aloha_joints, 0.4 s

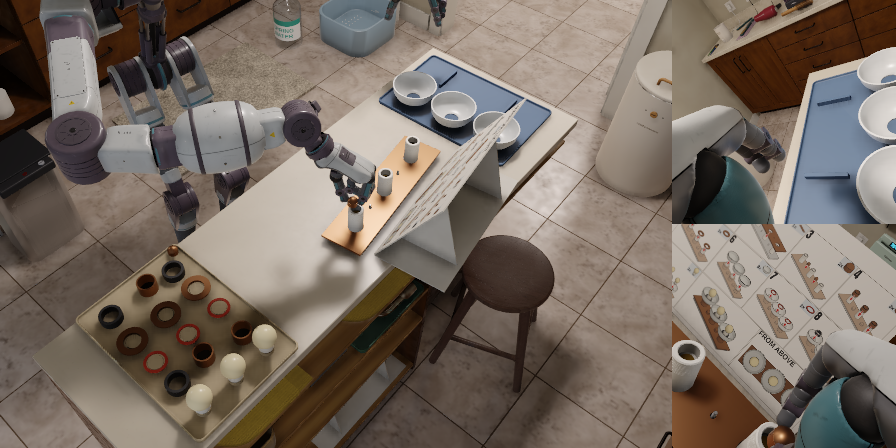R joints 102 27 -86 94 61 -60 36, 776 85 126, -1 0 -100, 80 60 -1, 9, tips 21 38 154, 23 78 155, 9 56 79. L joints 116 119 -93 137 56 -76 67, 382 612 194, 0 0 -100, -70 -71 0, 119, tips 22 14 152, 34 -130 153, 9 -130 155. Torso joints 490. Camera 1558 -551 1267, -50 38 -78, 60 80 0
[2.031, 2.084, -1.624, 2.394, 0.972, -1.326, 1.164, 1.00, 0.022, 0.014, 0.152, 0.034, -0.130, 0.153, 0.009, -0.130, 0.155, 1.786, 0.465, -1.494, 1.645, 1.072, -1.041, 0.626, 0.07, 0.021, 0.038, 0.154, 0.023, 0.078, 0.155, 0.009, 0.056, 0.079, 0.490]

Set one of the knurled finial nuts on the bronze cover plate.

[2.031, 2.084, -1.626, 2.395, 0.971, -1.325, 1.165, 1.00, 0.022, 0.014, 0.152, 0.033, -0.130, 0.153, 0.009, -0.130, 0.155, 1.760, 0.367, -1.514, 1.587, 1.094, -0.982, 0.533, 0.00, 0.022, 0.048, 0.151, 0.024, 0.068, 0.153, 0.009, 0.055, 0.080, 0.491]
